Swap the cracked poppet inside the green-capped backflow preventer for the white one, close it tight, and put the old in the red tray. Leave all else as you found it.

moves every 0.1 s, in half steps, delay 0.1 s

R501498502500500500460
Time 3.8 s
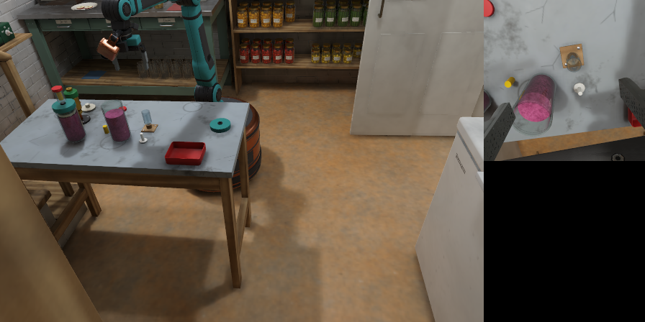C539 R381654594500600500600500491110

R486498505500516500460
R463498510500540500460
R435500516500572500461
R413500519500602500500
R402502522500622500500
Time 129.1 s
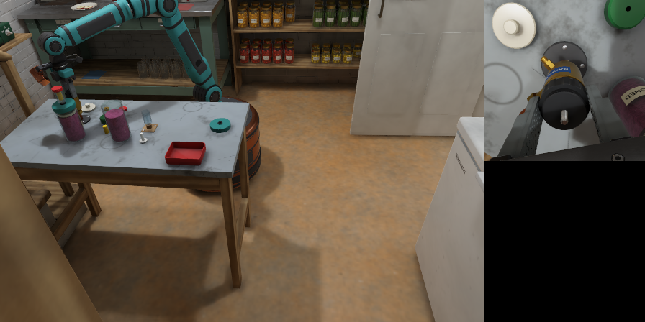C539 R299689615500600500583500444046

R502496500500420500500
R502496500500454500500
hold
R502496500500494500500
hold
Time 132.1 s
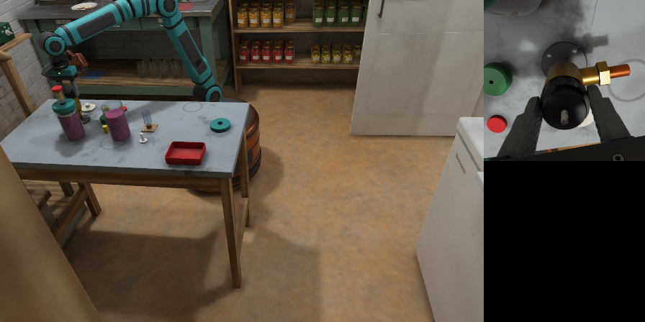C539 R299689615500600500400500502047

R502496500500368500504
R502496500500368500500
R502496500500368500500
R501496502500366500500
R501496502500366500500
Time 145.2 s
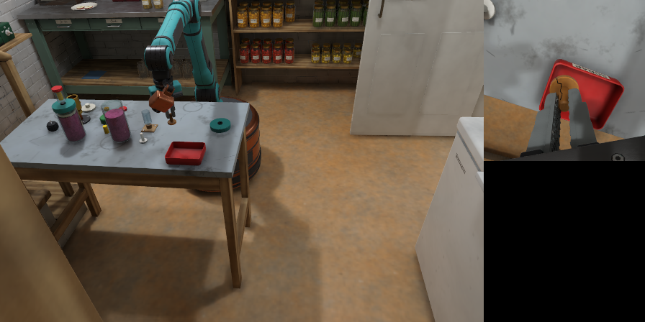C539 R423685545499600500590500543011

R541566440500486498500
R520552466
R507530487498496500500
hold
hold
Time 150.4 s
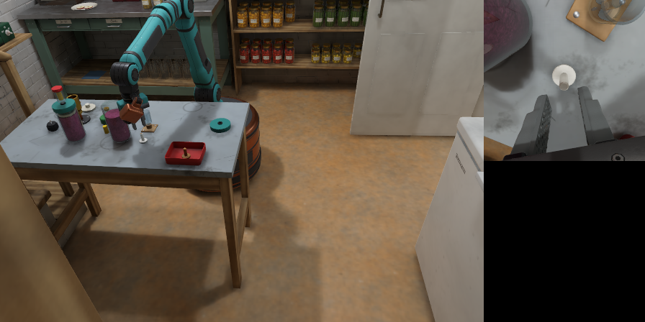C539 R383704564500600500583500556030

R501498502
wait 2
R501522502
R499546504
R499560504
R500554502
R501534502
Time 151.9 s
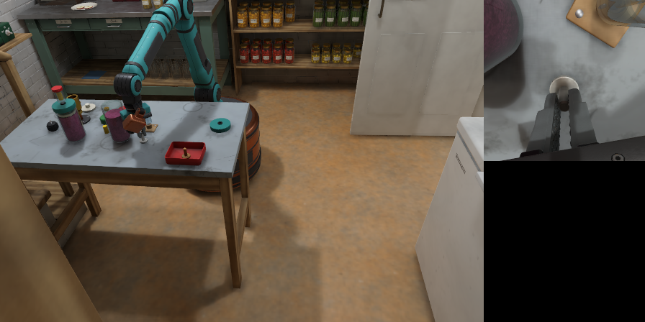C539 R383715564500600500583500556011

R500450502
R501408502
R501378502
R503354513
R502348527
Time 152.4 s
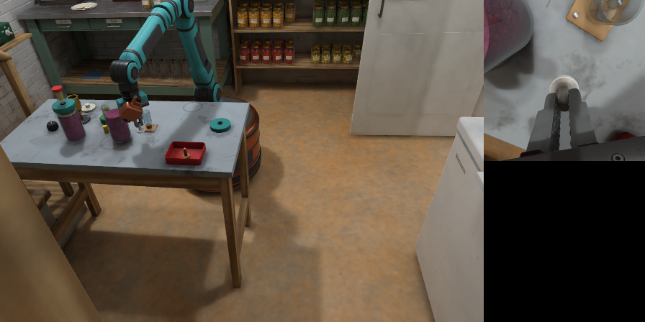C539 R383699564500600500583500556011

R497354555
R487368581500504500500
R467392605500514500500
R444416618500524500500
R417444618502536500500
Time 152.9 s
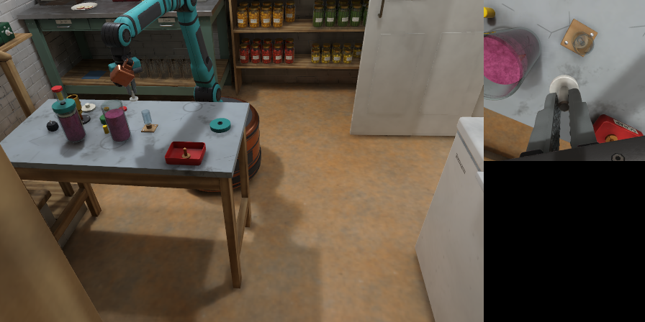C539 R379670580500600500585500552011

R396464613502542500500
R378482599502548500500
R367492588501548502500
R359500576501548502500
R354508564501548502500
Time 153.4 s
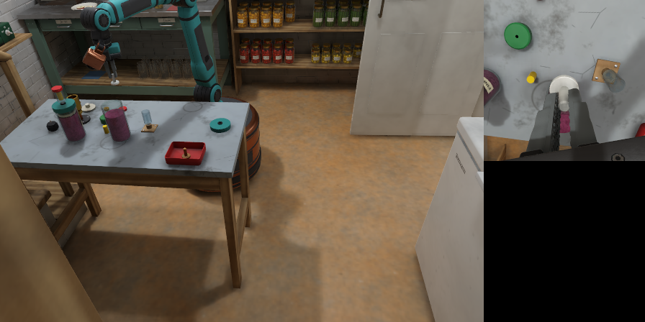C539 R354664602501600500598499521011

R350514555500550500500
R345520546500548500500
R345528540501544502500
R347538530501538502500
R359552523501526502500
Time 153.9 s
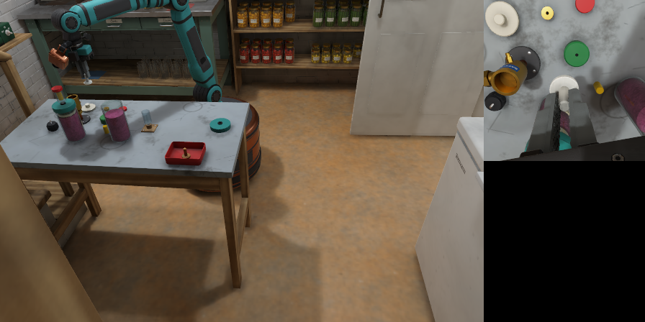C539 R320668613501600500599499485011

R375564516
R413566511
R454560506
R483538502500500502500
hold
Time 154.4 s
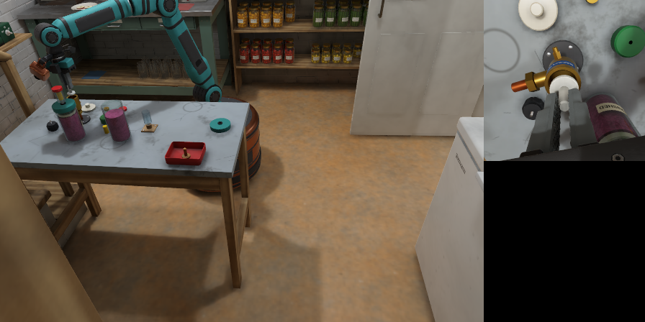C539 R299681615501600500597499477011

hold
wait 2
R504500501
R504504501
R502508500
R502508500
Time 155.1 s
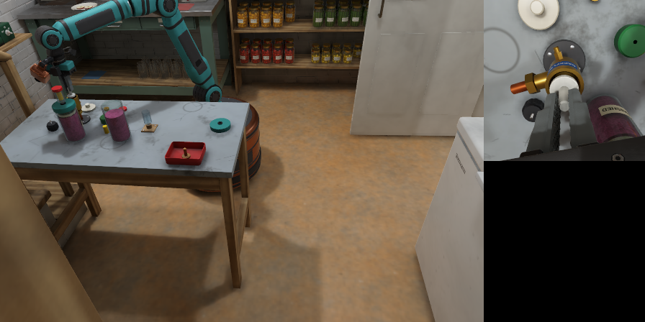C539 R299683615500600500597500477011

R502508500
R501508502
R501508502
R501510502
R502510500
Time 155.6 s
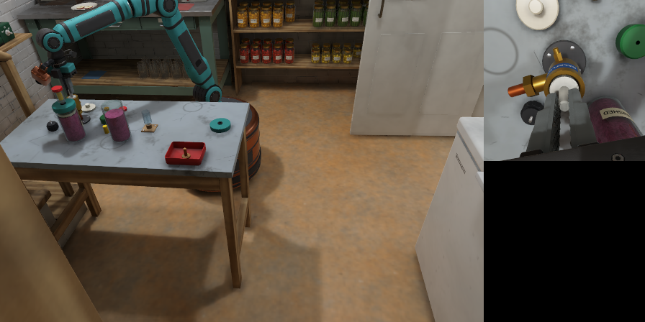C539 R299686615500600500597500477011

R504510501
R503508503
R503508503
R501508502
R502510500
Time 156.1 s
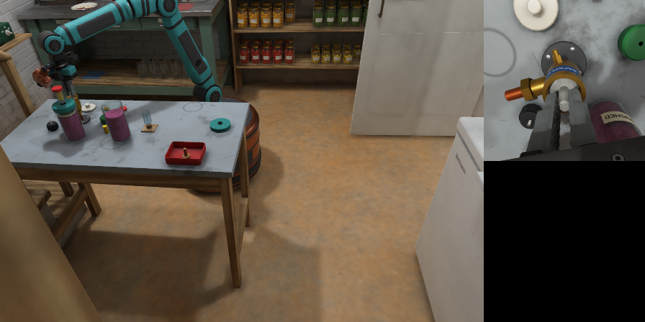C539 R299688615500600500597500477011

hold
R502502500
hold
hold
R501500502500500500519
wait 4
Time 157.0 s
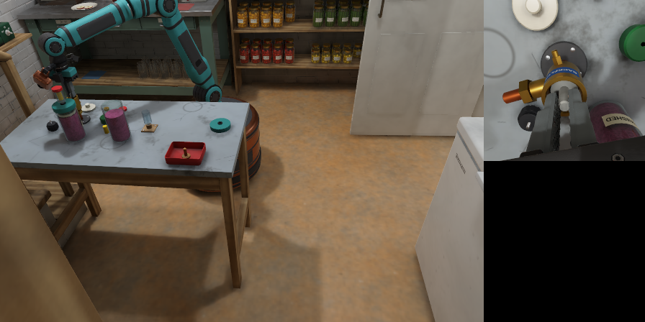C539 R299690615500600500597500477011

hold
hold
hold
R502484500
R502466500
R495452497500500500534
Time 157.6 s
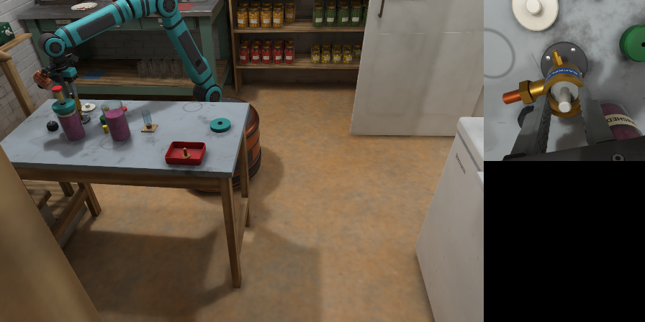C539 R299690615500600500597500477030

R482450490
R456468475
R428496458500498500500
R406532445500496500500
R401562442
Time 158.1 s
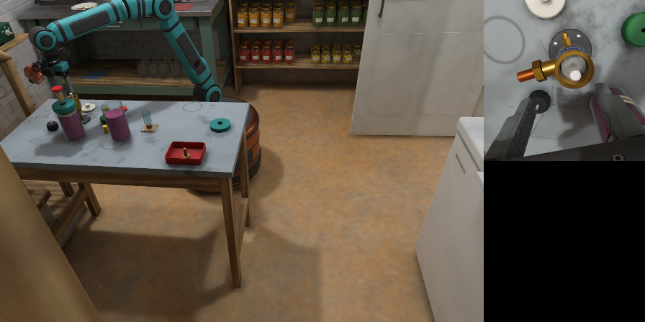C539 R292682611500600500597500477064

R411584449500496500500
R433596462500496502500
R456588475
R478570487
R493542494
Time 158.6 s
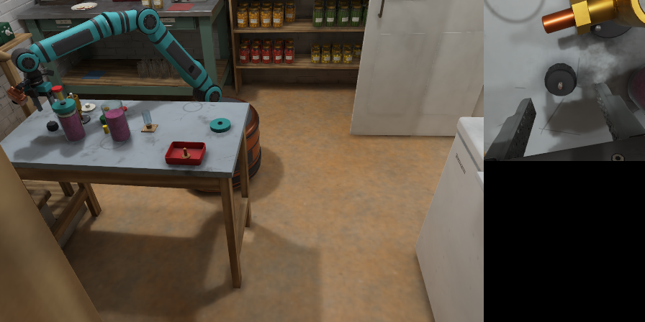C539 R274701600500600500598500480064

R498520500
hold
R501498502
hold
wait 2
R504526501
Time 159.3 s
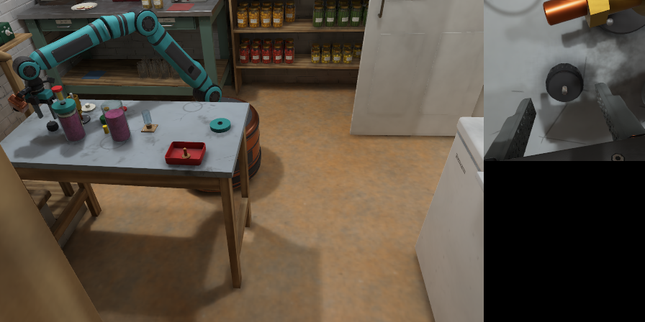C539 R273707599500600500598500480064

R504552501
R502568500
R501562502
R501538502
R501518502500498500460
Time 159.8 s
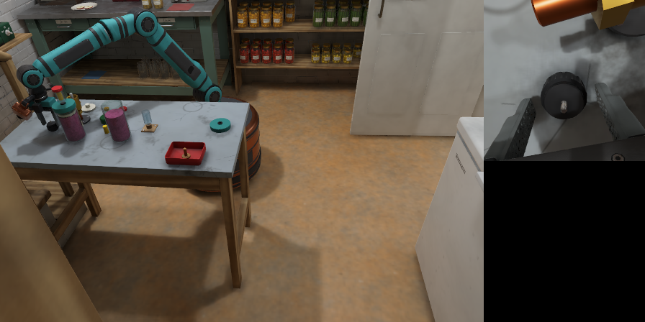C539 R273717599500600500598500480064

R502502500500498500460
R502498500500500500460
R502496500500500500490
R501496502500500500490
R501496502500500500490
hold
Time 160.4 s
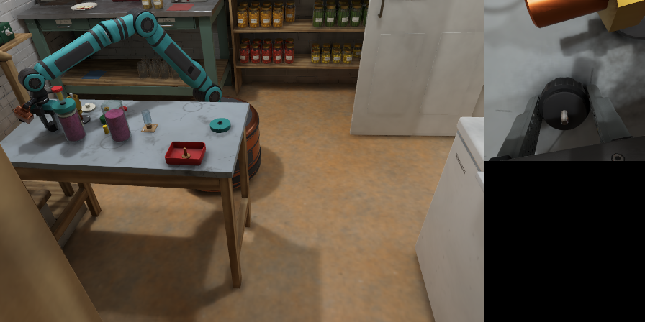C539 R273719599500600500598500481047

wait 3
R502476500
R504450501
R509414504500498500500
R516388510
R528370519500496500500
